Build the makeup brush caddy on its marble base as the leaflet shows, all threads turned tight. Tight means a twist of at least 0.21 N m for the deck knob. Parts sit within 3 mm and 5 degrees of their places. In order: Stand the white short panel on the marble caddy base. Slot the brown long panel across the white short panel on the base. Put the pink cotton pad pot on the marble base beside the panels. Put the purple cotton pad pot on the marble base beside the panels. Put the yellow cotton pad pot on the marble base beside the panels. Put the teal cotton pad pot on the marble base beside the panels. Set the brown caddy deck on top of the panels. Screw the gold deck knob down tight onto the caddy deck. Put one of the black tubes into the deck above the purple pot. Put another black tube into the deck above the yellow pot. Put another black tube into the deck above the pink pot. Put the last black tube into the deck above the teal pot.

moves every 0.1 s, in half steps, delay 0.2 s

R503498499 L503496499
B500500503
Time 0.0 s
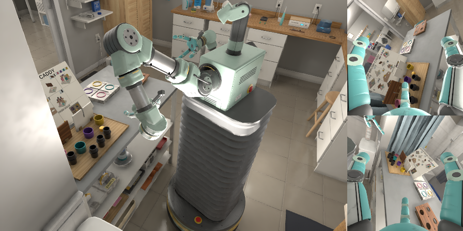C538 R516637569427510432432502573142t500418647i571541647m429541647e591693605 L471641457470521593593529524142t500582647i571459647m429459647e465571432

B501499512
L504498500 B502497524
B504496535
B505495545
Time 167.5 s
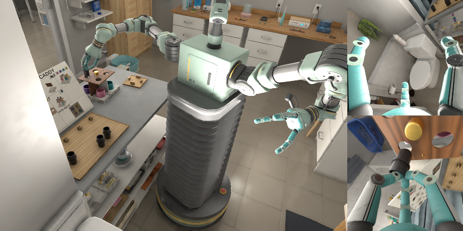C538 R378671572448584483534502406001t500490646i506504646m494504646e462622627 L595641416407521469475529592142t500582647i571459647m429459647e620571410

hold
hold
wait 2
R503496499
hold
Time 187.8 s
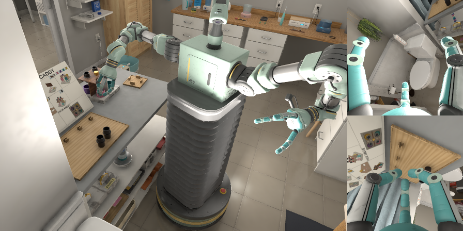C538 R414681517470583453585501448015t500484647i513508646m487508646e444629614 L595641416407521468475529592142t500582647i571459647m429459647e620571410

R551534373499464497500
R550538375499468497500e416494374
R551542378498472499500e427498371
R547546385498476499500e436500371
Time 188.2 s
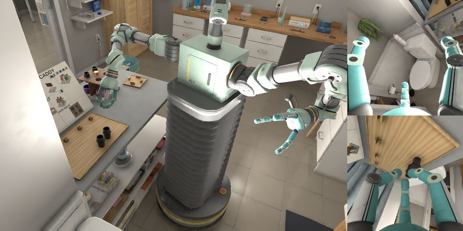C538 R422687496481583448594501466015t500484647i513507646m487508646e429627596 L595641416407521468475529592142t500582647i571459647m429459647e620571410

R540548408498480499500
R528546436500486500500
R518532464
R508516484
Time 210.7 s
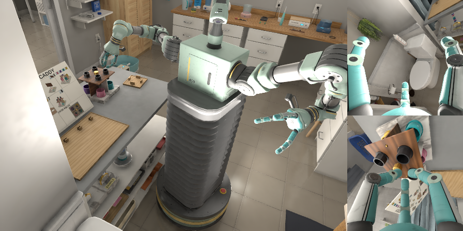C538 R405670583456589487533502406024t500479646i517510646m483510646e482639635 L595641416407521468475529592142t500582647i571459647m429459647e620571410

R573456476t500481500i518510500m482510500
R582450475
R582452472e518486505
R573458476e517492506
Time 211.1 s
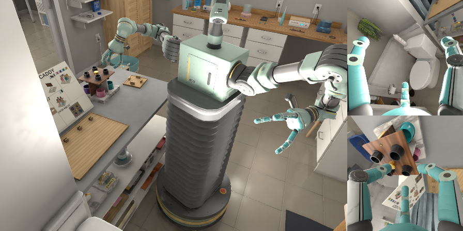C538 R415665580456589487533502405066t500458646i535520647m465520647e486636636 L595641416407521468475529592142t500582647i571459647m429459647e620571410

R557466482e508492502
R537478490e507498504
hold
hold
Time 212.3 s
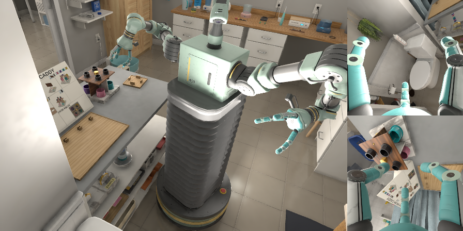C538 R425658576456589487533502406070t500457646i537521646m463521647e488635636 L596641416407521468475529592142t500582647i571459647m429459647e620571410

hold
hold
hold
hold
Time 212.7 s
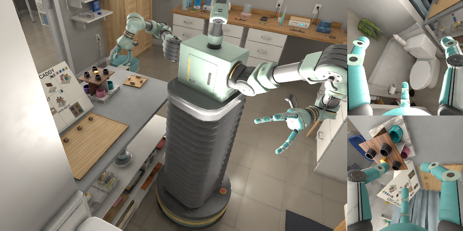C538 R425658576456589487533502406070t500457646i537521646m463521647e488635636 L596641416407521468475529592142t500582647i571459647m429459647e620571410

done
